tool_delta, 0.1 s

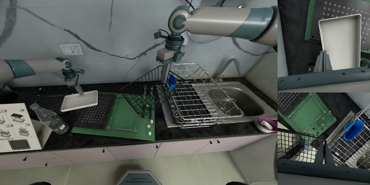R 139 333 415, 0 100 0, 82 0 58, 5. L -452 576 545, 1 100 0, 26 0 -97, 2. Base. Head 0 46. Camera 1529, 0 72 69, 100 0 0

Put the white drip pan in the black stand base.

R500499499501500500495 L500500499500500500498 B496551484 E499500
